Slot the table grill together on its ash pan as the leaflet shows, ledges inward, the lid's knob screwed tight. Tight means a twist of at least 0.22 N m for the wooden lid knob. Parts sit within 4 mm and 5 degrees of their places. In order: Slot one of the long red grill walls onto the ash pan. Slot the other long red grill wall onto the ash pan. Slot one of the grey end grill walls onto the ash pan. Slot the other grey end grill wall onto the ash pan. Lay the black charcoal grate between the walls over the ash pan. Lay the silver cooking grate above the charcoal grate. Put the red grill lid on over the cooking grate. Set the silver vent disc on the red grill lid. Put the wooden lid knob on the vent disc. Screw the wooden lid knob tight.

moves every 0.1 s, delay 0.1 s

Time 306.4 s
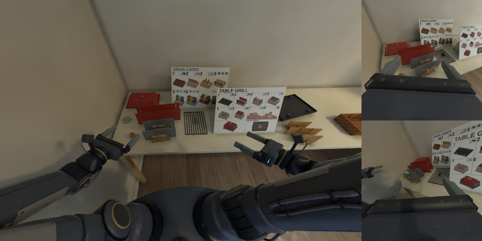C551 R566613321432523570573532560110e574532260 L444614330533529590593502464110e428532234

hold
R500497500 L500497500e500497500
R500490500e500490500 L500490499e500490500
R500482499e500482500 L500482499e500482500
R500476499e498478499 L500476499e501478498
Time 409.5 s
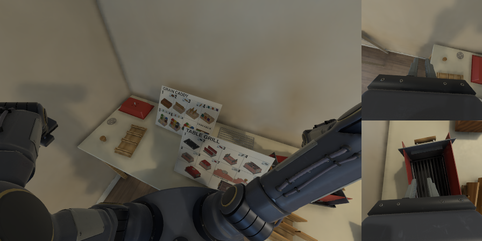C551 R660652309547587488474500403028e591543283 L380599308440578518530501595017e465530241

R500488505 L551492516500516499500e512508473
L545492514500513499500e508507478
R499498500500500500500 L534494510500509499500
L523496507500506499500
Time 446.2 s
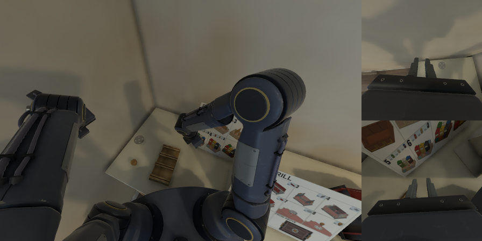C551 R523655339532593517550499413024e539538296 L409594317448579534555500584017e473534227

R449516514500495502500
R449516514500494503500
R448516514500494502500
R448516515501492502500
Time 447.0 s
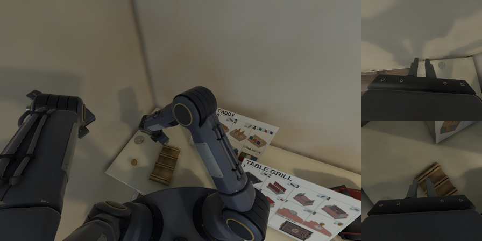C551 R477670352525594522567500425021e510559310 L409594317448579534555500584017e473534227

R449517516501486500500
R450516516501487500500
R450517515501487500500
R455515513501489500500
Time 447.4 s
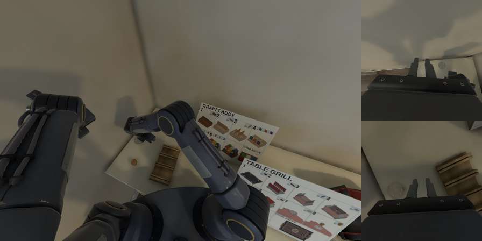C551 R455678358521594526580500440021e498575313 L409594317448579534555500584017e473534227

R461512512501490500500
R472508509501492501500
R484505506501495501500
R494501503
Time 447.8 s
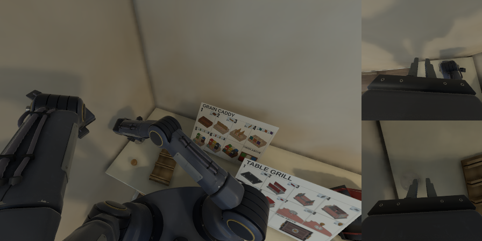C551 R438684363517594529588499452021e489592313 L409594317448579534555500584017e473534227

hold
hold
hold
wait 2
R503499499
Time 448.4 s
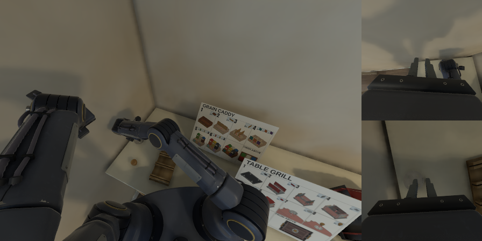C551 R436684364516594530588500453021e488594313 L409594317448579534555500584017e473534227

hold
hold
hold
R501503499
R502507499
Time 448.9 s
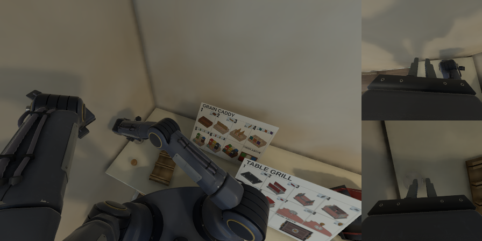C551 R437684364516594530588500453021e489593313 L409594317448579534555500584017e473534227

R502513499
R502517499
R502517499500500500500
R502514499
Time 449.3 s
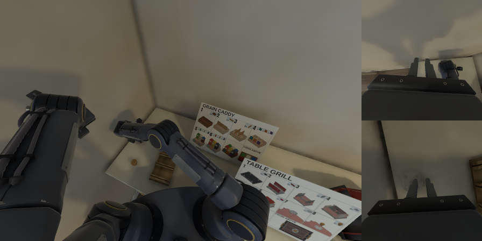C551 R437689364516594530588500453021e488597313 L409594317448579534555500584017e473534227

R501508500
R501505499
R501502499
hold
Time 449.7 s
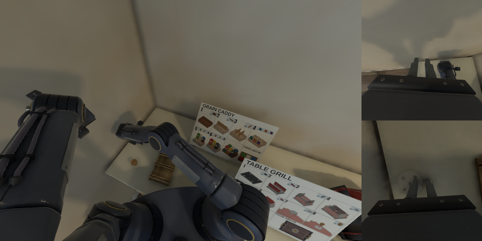C551 R437694364516594530588500453021e487600313 L409594317448579534555500584017e473534227

R500499499500500500479
hold
hold
hold
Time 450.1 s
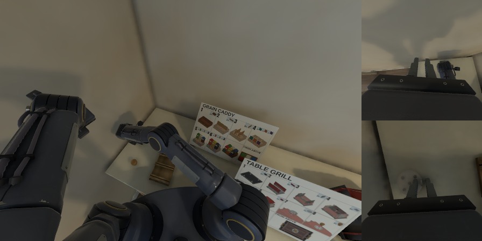C551 R437695364516594530588500453021e487601313 L409594317448579534555500584017e473534227

hold
hold
hold
hold
R501494500
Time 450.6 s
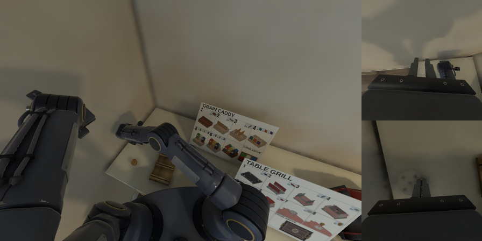C551 R437695364516594530588500453002e487601313 L409594317448579534555500584017e473534227

R502487499
R507480497500502500500
R514476495500504500500
R525477493500508500500
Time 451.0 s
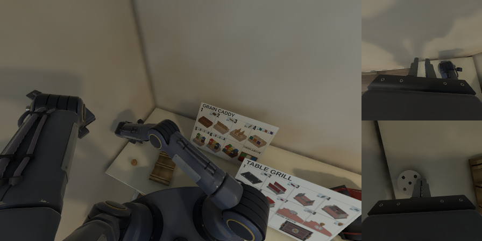C551 R439689363517594530587500451002e488596313 L409594317448579534555500584017e473534227

R535481489500512500500
R543486486500514500500
R547489485500515500500
R549490484500516500500e517468495
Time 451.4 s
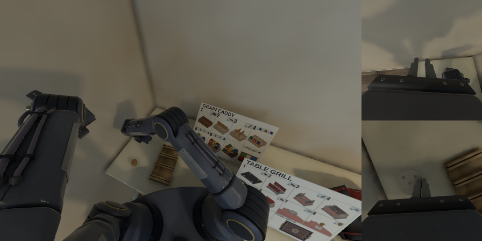C551 R455681359521594527577500437002e495580313 L409594317448579534555500584017e473534227

R548491485499516499500
R548490485499517499500
R549491484500517500500
R549491484500516500500
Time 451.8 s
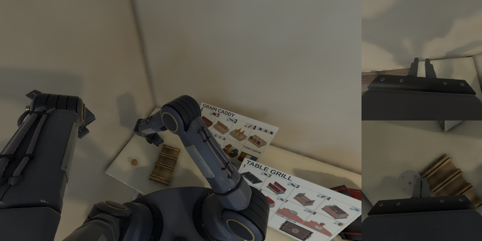C551 R475677352527594520559500420002e503567311 L409594317448579534555500584017e473534227

R547491484500515499500
R544491486500513499500
R538492488500511500500
R526494491499507500500
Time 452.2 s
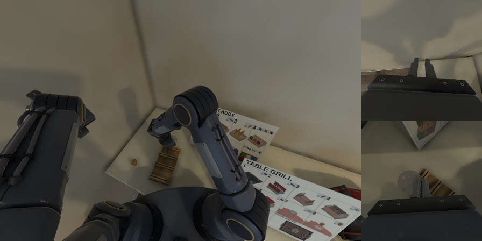C551 R495674346531594515542500409002e512557309 L409594317448579534555500584017e473534227

R516497494
R507498497500501500500
R502499499
hold
